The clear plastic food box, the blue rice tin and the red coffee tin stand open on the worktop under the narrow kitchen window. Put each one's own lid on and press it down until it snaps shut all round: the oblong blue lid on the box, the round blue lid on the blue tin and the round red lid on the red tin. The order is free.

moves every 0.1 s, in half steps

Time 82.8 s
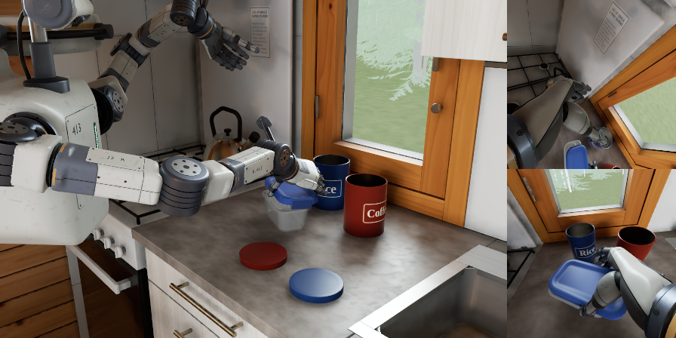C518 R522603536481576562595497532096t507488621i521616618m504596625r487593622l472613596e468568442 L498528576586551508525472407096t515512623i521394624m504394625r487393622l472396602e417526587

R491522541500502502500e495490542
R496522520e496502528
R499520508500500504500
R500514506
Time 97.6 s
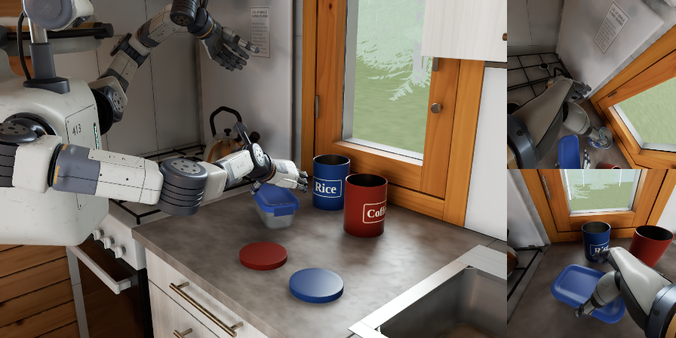C518 R513607545489577563594488531096t515487622i521606624m504607624r488607620l472605601e467569445 L498528576586551508525472407096t515512623i521394624m504394625r487393622l472396602e417526587

R496500506498500498500i500489503m500489502r500491502l500490506
R493500507t500505502i500491501m500489501r500487501
R493498509496500498500i500487500m500487500r500487500l500497502
R493498509496502498500t500504500i500488500m500488500r500488500
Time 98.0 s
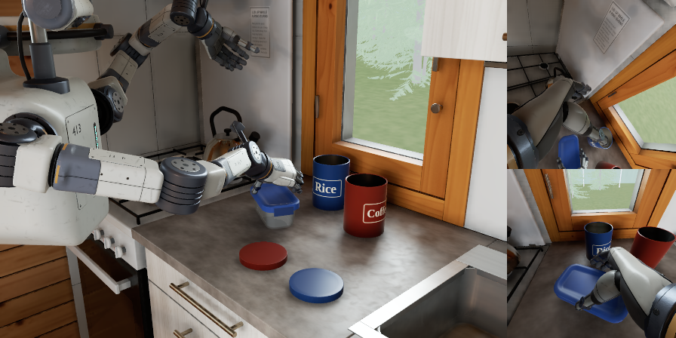C518 R512606546490578562594487531081t515494625i521591625m504591625r488591622l472598606e467569446 L498528576586551508525472407096t515512623i521394624m504394625r487393622l472396602e417526587

R495496510496502498500t500505500i500489500m500489500r500489500
R495496508496500498500t500510499i500495500m500495500r500495500l500492503
R496498506498500498500t500510500i500496500m500496500r500495500l500491503
Rt500510500
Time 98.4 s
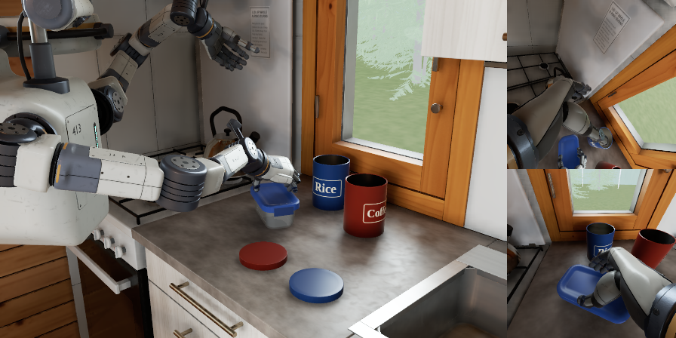C518 R511606548492579560594487531063t515505625i521583625m504584625r488584621l472590609e466569448 L498528576586551508525472407096t515512623i521394624m504394625r487393622l472396602e417526587

R498500502t500502500i500497500m500498500l500494501
Rt500511500i500493500m500495500
R500508500t500503500i500501500m500499500
R500516500t500508500i500498500m500498500
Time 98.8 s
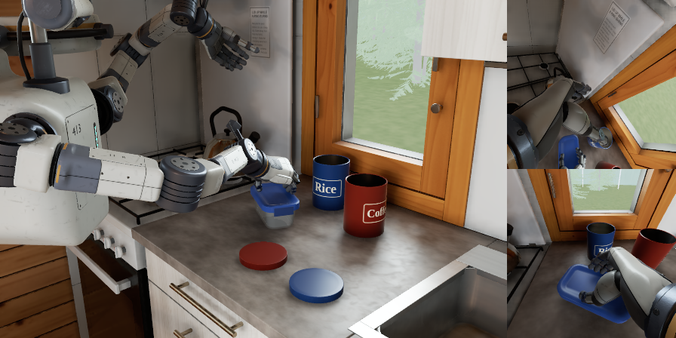C518 R511607548492579561594486531052t515513625i521579625m504580625r488582621l472585609e466569448 L498528576586551508525472407096t515512623i521394624m504394625r487393622l472396602e417526587

R500522498t500499500i500504500m500502500
R498532498
R500538498498500502500r498500501
R498544498t499496500r498501502
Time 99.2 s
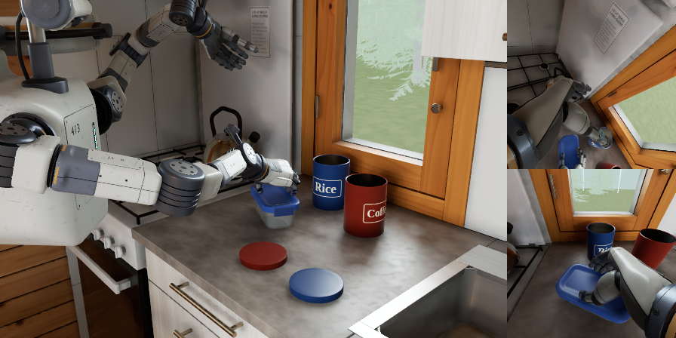C518 R511608548494579561594483531053t517514625i521582625m504582625r491582620l472585609e466571448 L497528575586551508525472407096t515512623i521394624m504394625r487393622l472396602e417526587

R498548498r496501502
R500552496t498495499l500499500
Rt497494499r494501503
R500546498t496494499r494501503
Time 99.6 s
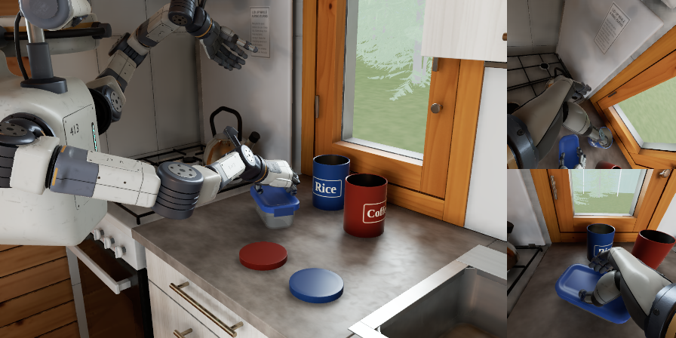C518 R511608548496579562593481531053t517514624i521582625m504582625r491582619l473585609e465572448 L497528575586551508525472407096t515512623i521394624m504394625r487393622l472396602e417526587

R500528500t495493500r493501503e501494508
R498508502t495493500r493501504e506482504
R498490500r493502504
R500480498t498494500
